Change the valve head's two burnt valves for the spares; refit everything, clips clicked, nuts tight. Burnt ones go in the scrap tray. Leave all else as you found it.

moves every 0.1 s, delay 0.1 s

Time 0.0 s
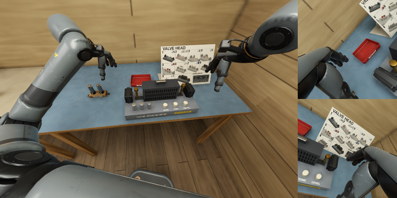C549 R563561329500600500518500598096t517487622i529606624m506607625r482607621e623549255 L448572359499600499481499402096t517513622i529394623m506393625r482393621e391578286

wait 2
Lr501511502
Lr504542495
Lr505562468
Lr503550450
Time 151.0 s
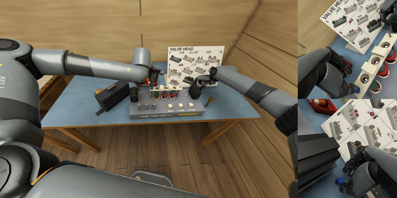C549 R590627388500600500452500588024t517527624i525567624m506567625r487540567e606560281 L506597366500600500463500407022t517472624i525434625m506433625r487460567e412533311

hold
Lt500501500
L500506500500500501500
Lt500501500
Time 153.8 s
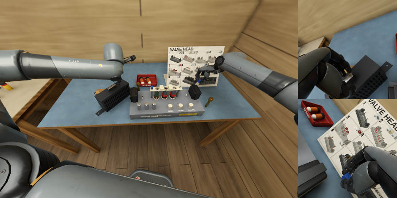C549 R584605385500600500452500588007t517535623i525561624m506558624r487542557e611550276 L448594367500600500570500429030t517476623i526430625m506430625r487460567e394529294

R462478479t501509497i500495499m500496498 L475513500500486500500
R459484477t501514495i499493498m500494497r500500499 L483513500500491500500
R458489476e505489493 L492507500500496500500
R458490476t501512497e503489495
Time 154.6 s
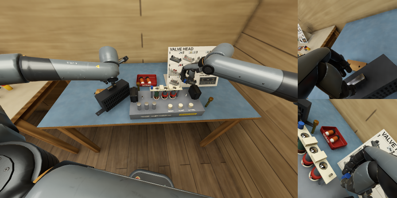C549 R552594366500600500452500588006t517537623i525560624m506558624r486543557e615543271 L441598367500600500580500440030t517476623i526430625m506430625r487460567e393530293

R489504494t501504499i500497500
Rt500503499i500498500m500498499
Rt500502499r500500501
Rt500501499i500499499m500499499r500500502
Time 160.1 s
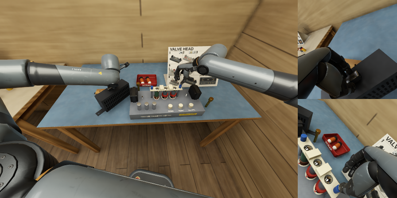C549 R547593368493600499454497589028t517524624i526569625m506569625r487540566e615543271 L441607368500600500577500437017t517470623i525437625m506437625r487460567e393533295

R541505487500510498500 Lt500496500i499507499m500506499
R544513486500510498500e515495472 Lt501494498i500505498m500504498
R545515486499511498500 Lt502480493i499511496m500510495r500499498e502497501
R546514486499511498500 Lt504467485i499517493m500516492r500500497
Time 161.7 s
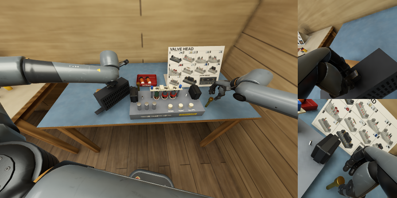C549 R597610352500600500494500600032t516523624i526571625m506571625r487540566e627541243 L441600368500600500577500437010t516467623i525441625m506440625r487458557e393531293

L501446499
L505448499
R500500500 L513450498e508486503
L524457498499503500500e512486508
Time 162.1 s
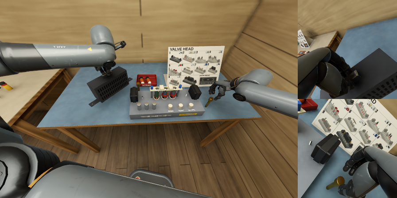C549 R597610352500600500494500600032t516523624i526571625m506571625r487540566e626541244 L441579368500600500578500437010t516467623i525441625m506440625r487458557e392526290

L535466497500510500500e514488510
L543477497500515501500e514491512
L548486496500516501500e518493516
L550492496500515500500e520495518
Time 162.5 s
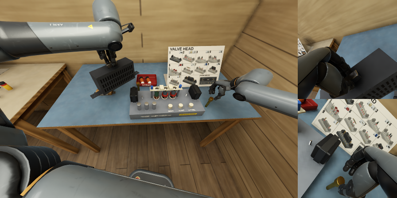C549 R597609352500600500494500600032t516523624i526571625m506571625r487540566e626541244 L457564367499600500567500426009t516467623i525441625m506440625r487458557e400520296

L551495496500514499500e522496518
L551496497500514500500e524496518
L551496496500514500500e525497518
L551495496500514500500e527497517
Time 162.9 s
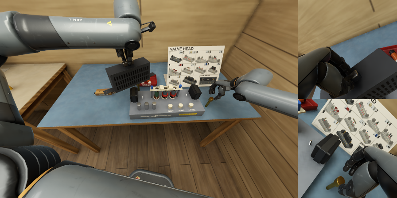C549 R597609352500600500494500600032t516523624i526571625m506571625r487540566e626541244 L476563366499600500552500415009t516467623i525441625m506441625r487458557e408518302

L550495496500514499500e529497516
L550495496501514499500e528498514
L550496496501514500500e530498513
L551496496500514500500e532498512
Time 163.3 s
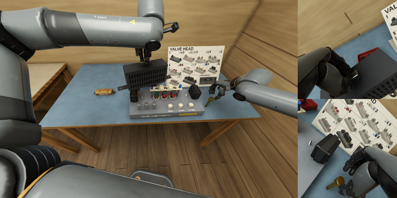C549 R597610352500600500494500600032t516523624i526571625m506571625r487540566e626541244 L501562365499600500530500405009t516467623i525441625m506440625r487458557e423517311

L551495496500514499500e532499511
L547499496501513499500e529501509
L539507497501511500500e525504507
L526509498500508500500e517505505
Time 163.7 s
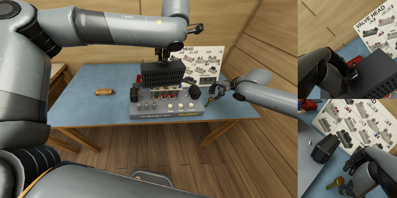C549 R597610352500600500494500600032t516523624i526571625m506571625r487540566e626541244 L520562363500600500513500401009t516467623i525441625m506440625r487458557e434518314

L511504499e507502502
hold
hold
hold
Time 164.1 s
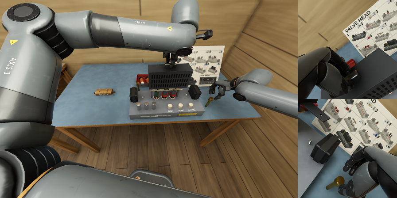C549 R597610352500600500494500600032t516523624i526571625m506571625r487540566e626541244 L527565363499600500506500400009t516467623i525441625m506440625r487458557e439519316

hold
hold
L500497498t507465483r500499500
L500497498
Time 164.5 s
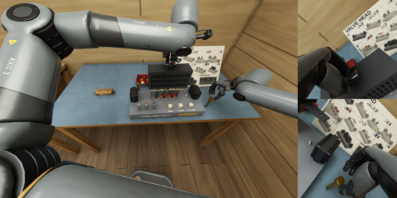C549 R597610352500600500494500600032t516523624i526571625m506571625r487540566e626541244 L526565363500600500506500400009t516467623i525441625m506440625r487458557e438519316

hold
hold
R501510500 L499500500500501500500
R501520501t500506500i500496500m500497500 L498504501500502500500
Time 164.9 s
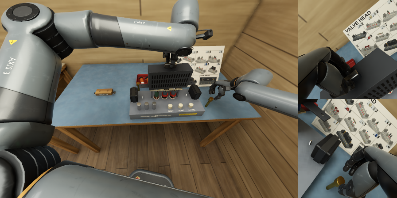C549 R597610352500600500494500600032t516523624i526571625m506571625r487540566e626541244 L527565363500600500506500400009t517467623i525441625m506441625r486457557e439519316

R500519501t500508500i499494500m500494500 L498516501
R500512500i499494500 L499527500
R500508499t500506500i499494500m500494500 L499534499
R500505499t500501500m500494500 L500533499
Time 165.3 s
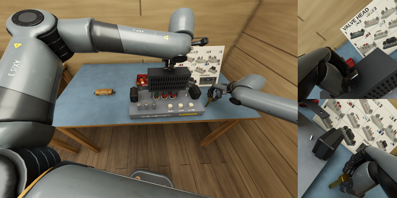C549 R597617353500600500494500600020t516529624i525565625m506566625r487540566e626545245 L526572363499600500504500400009t517467623i525440625m506441625r486457557e437522317

Rt501508498i500496499m500497499 L500527500e500510503
Rt503524491i499490496m500492495r500500498 L500520500e500506502
Rt505536483i499484493m500486492r500500497 L500510500e500503501
Rt505537482i498481493m500483492r500500497 L500502499e500501500
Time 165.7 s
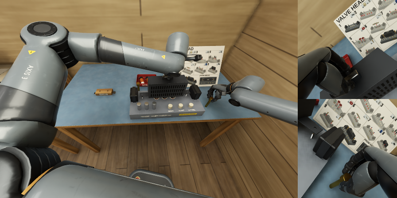C549 R597618353500600500493500600016t517531624i525563625m506564625r487540566e626545245 L526585363500600500504500400009t517467623i525441625m506441625r486457557e438527319

R500501499t505535483i498481492m500482492r500500497 Le501500500
R500500499r500500497
R500495499r500500497 Lt504465483
R500489499r500500497
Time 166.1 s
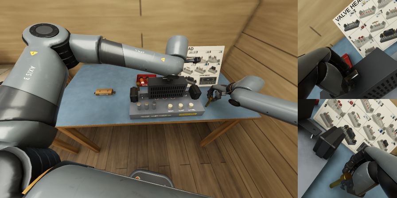C549 R597618353500600500493500600015t516533623i525563624m506565624r487540562e626545245 L526586363500600500504500400009t517467623i525441625m506441625r486457557e438528319

R500485500
R499483500500499500500r500501498
R497475502500496500500e499487499
R496468504500492500500
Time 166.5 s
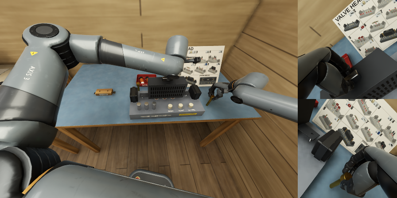C549 R597612353500600500492500600015t516533623i525563624m506565624r487541558e626542245 L526586363500600500504500400009t517467623i525441625m506441625r486457557e438528319

R494467507500488500500r500501499
R493470509499485500500
R493471510500483500500
R493472509500483500500
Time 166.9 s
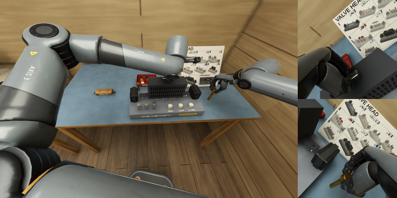C549 R595599357500600500474500596015t516533623i525563624m506565624r487542557e625538248 L526586363500600500504500400009t517467623i525441625m506441625r486457557e438528319

R493471509500483500500
R492470510500483500500
R492472509500483500500
R492472509500484500500
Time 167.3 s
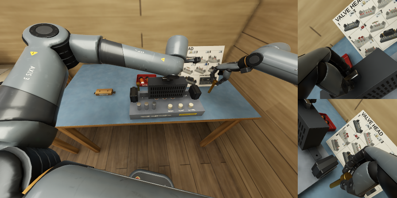C549 R592588360500600500453500588015t516533623i525563624m506565624r487542557e623537252 L526586363500600500504500400009t517467623i525441625m506441625r486457557e438528319

R493472509500484500500
R493473510500484500500
R494483508500485500500
R495493506500488500500
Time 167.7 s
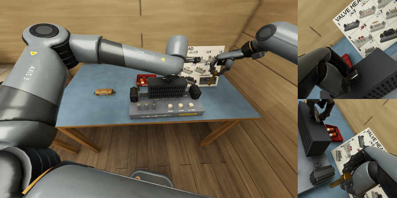C549 R589577365500600500433500574015t516533623i525563624m506565624r487542557e620537261 L526586363500600500504500400009t517467623i525441625m506441625r486457557e438528319

R497498503500493500500
R499498501500498500500
hold
hold
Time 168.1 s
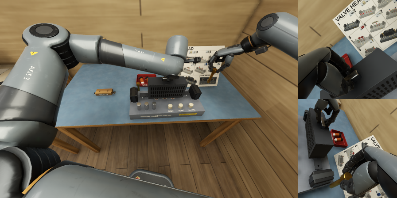C549 R588575367500600500425500566015t516533623i525563624m506565624r487542557e617538265 L526586363500600500504500400009t517467623i525441625m506441625r486457557e438528319

hold
hold
hold
R500499498
hold
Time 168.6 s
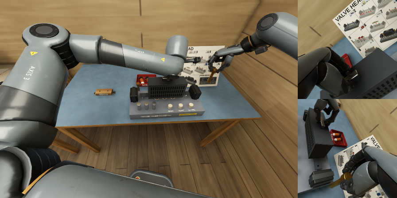C549 R588575367500600500425500566015t516533623i525563624m506565624r487542557e618538265 L526586363500600500504500400009t517467623i525441625m506441625r486457557e438528319

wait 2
L500498499
L500499500
L500500500
L500501499
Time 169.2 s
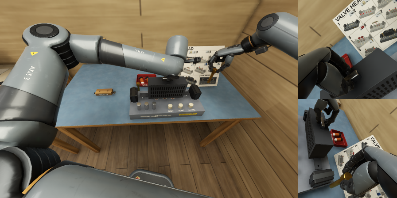C549 R588575367500600500425500566015t516533623i525563624m506565624r487542557e618538265 L526586363500600500504500400009t517467623i525441625m506441625r486457557e438528319

L500502499
L500504499
L500504499
L500504499
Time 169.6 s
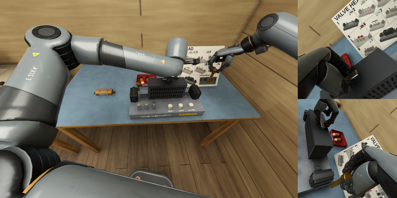C549 R588575367500600500425500566015t516533623i525563624m506565624r487542557e618538265 L526589363500600499504500400009t517467623i525441625m506441625r486457557e438529319

L500502499
hold
hold
hold
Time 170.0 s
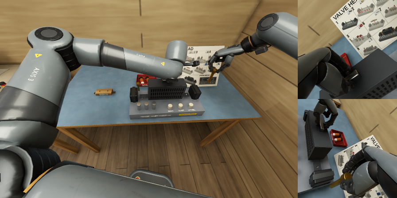C549 R588575367500600500425500566015t516533623i525563624m506565624r487542557e617538265 L527590363500600500504500400009t517467623i525441625m506441625r486457557e438529319

L498496499
L498492499
L498488500
L500487499
hold
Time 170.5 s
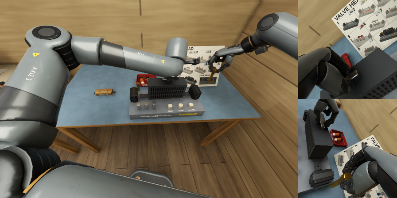C549 R588575366500600500425500566015t516533623i525563624m506565624r487542557e618538265 L526587363500600500504500400009t516467623i525441625m506441625r486457557e438529319

L500495499
hold
hold
L500498499
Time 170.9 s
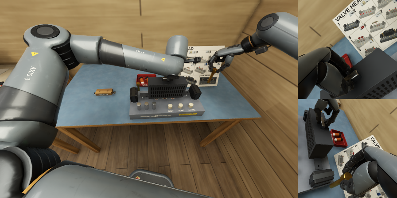C549 R588575367500600500425500566015t516533623i525563624m506565624r487542557e618538265 L526586363500600500504500400009t517467623i525441625m506441625r486457557e438528319

L500499499
L500500499
L499500499
L499502499e501499500
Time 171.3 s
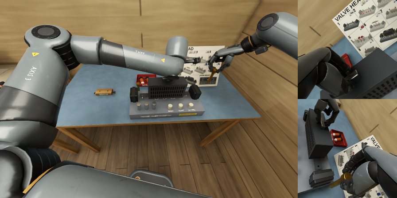C549 R588575367500600500425500566015t516533623i525563624m506565624r487542557e618538265 L526587363500600500504500400009t517467623i525441625m506441625r486457557e438528319

L499503499e500499500
L500504499e500500500
L500504499
L500502499
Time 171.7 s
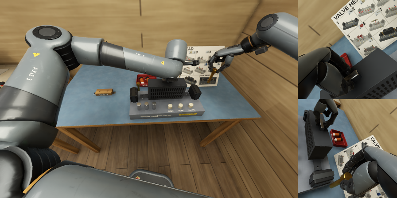C549 R588575367500600500425500566015t516533623i525563624m506565624r487542557e618538265 L526589363500600500504500400009t517467623i525441625m506441625r486457557e438529319

hold
Rt505534484m500481491r500501499
hold
L498499500
L498496500
L498492500
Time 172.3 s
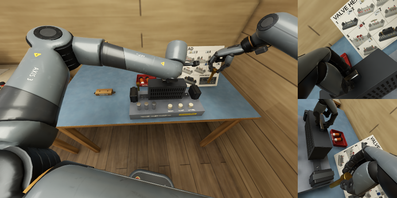C549 R588575367500600500425500566015t516533623i525563624m506565624r486543556e617538265 L526589363500600500504500400009t517467623i525441625m506441625r486457557e438529319

L498488499
L499487499
hold
L501496499
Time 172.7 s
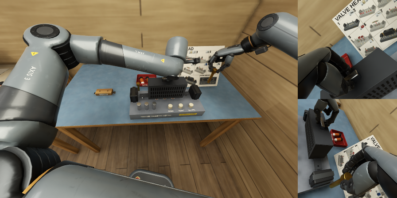C549 R588575367500600500425500566015t516533623i525563624m506565624r486543556e618538265 L526586363500600500504500400009t517467623i525441625m506441625r486457557e438528319

hold
L500497499
hold
hold
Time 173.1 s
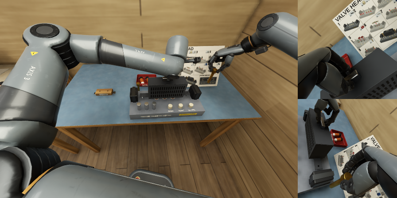C549 R588575366500600500425500566015t516533623i525563624m506565624r486543556e618538265 L526586363500600500504500400009t517467623i525441625m506441625r486457557e438528319

hold
L499497499
hold
hold
hold
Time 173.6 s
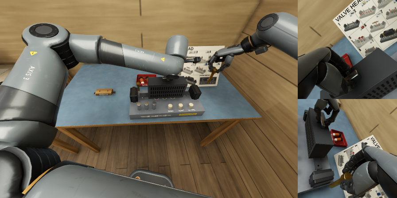C549 R588575367500600500425500566015t516533623i525563624m506565624r486543556e618538265 L526586363500600500504500400009t517467623i525441625m506441625r486457557e437527319

L500498499
L501500499
L501501500
L500501500
L500502499
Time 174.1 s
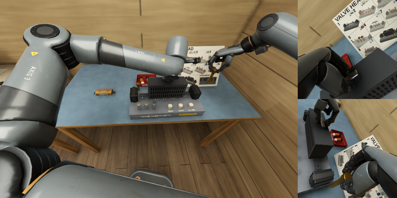C549 R588575367500600500425500566015t516533623i525563624m506565624r486543556e618538265 L526587363500600500504500400009t517467623i525441625m506441625r486457557e438528319

L500504499
L500505499
L500504499
hold
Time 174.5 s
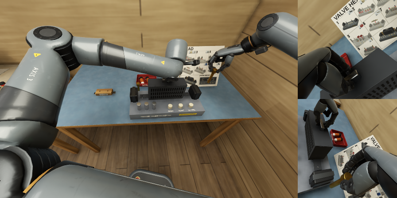C549 R588575367500600500425500566015t516533623i525563624m506565624r486543556e618538265 L526589363500600500504500400009t517467623i525441625m506441625r486457557e438529319

L499500499
hold
hold
L498498500500500499500
L498497501
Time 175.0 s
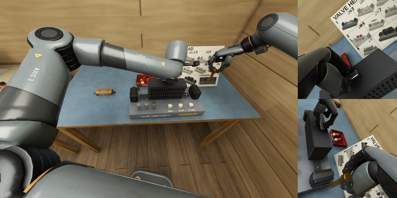C549 R588575367500600500425500566015t516533623i525563624m506565624r486543556e617538265 L526590363500600500504500400009t517467623i525441625m506441625r486457557e438529319

L498496501499500499500
L498496501499500498500
L499498500
L499501499
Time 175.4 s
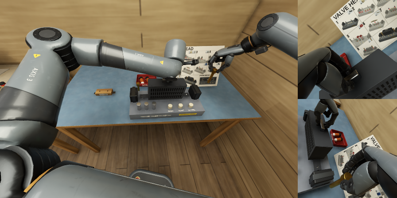C549 R588575367500600500425500566015t516533623i525563624m506565624r486543556e618538265 L526589364502600499504499400009t517467623i525441625m506441625r486457557e437530319

L499503499
L499504500
L499504500
hold
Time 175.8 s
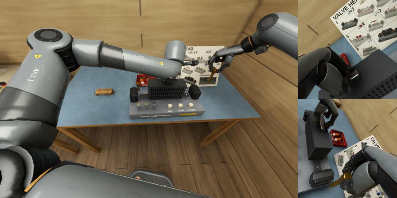C549 R588575367500600500425500566015t516533623i525563624m506565624r486543556e617538265 L527590364502600499504499400009t517467623i525441625m506441624r486457557e437530320

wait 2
L499499500
L501496500
L502496500
hold
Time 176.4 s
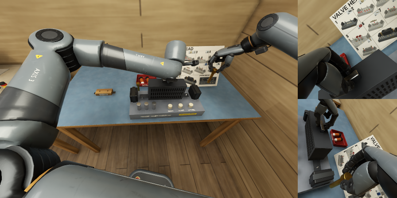C549 R588575367500600500425500566015t516533623i525563624m506565624r486543556e618538265 L527590364502600499504499400009t517467623i525441625m506441624r486457557e438530319

L501498499e500496499
Re500497499 L500500499
L501501499
R500499499 L501500499
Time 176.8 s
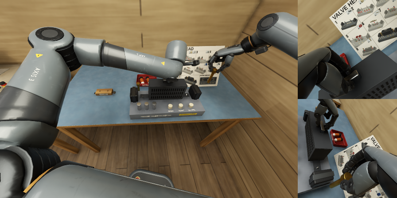C549 R588575367500600500425500566015t516533623i525563624m506565624r486543556e618537265 L527590364502600499504499400009t516467623i525441625m506441624r486457557e438530319

L500499499
hold
hold
L499497500
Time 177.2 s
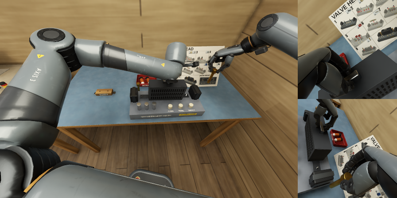C549 R588575366500600500425500566015t516533623i525563624m506565624r486543556e618537265 L528591364502600499504499400009t516467623i525441625m506441624r486457557e439530319

hold
L499499499500500499500
L498500498501500498500
R499499499 L498500499501500498500
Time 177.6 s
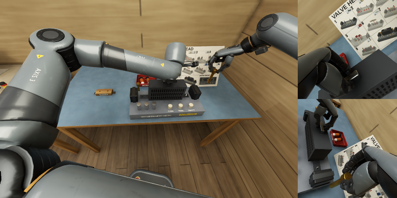C549 R588575366500600500425500566015t516533623i525563624m506565624r486543556e618537265 L527592364503600499504499400009t516467623i525441625m506441624r486457557e438530319

L498499499501500498500
L498499499501500498500
L497500499501500498500
L498501499
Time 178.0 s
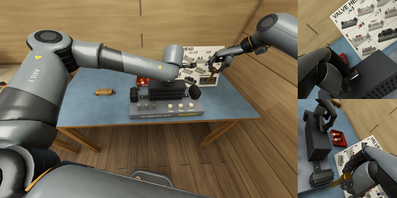C549 R588575366500600500425500566015t516533623i525563624m506565624r486543556e618537265 L526593364505600500504500400009t516467623i525441625m506441624r486457557e435531319

hold
L500499499
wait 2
L500498499
hold
Lt506464482m500517491
hold
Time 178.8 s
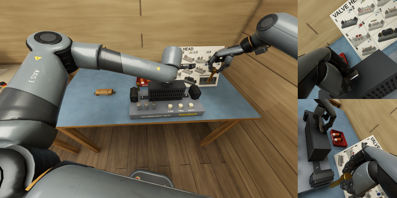C549 R588575366500600500425500566015t516533623i525563624m506565624r486543556e618537265 L526594364506600500504500400009t517467623i525441625m506441625r486457557e435532319

L500498499
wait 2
L500500500t503481493i499510496m500509496
R499500499500501500500 L500501500t499500500i500501500m500501500
R491502499500507500500 Lt500501500i500499500m500499500
R483506499500514500500 Lt500501500i500498500m500498500
R479507499500517499500 L500501499t500501500i500498500m500498500
